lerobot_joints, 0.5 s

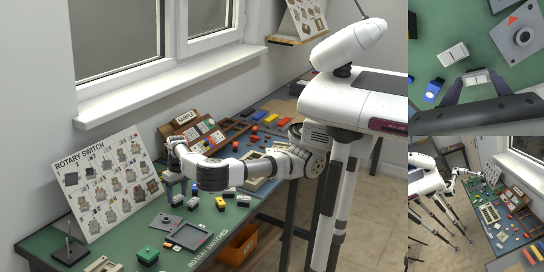R joints -64 96 99 111 87 79 -31, 694 71 41, -1 -1 -100, 27 96 -1, 62. Torso joints 665. Base. Camera -72 1303 971, 43 -80 -42, -88 -48 3
{"j1.pos": -63.9, "j2.pos": 96.3, "j3.pos": 99.3, "j4.pos": 111.5, "j5.pos": 86.8, "j6.pos": 79.3, "j7.pos": -30.8, "grip.pos": 56, "t1.pos": 665.0, "forward.pos": 0.0, "left.pos": 0.0, "turn_left.pos": 0.0}

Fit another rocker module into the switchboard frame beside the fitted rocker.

{"j1.pos": -63.9, "j2.pos": 96.3, "j3.pos": 99.4, "j4.pos": 111.5, "j5.pos": 86.9, "j6.pos": 79.2, "j7.pos": -30.8, "grip.pos": 14, "t1.pos": 665.0, "forward.pos": -0.2, "left.pos": 0.0, "turn_left.pos": 0.0}
